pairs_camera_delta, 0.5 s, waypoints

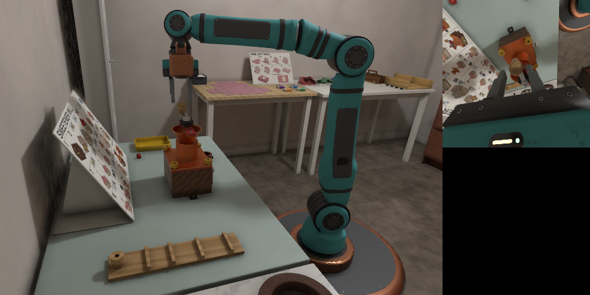R -127 -155 974, 2 100 9, 99 -4 15, 43. Base. Camera 506, 4 -92 -39

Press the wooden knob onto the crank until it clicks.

position x=+0 y=-11 z=-5 rotation rx=+10.8 ry=+0.0 rz=+1.7 grip=-35 | base forward=+0 left=+0 turn_left=+0.0
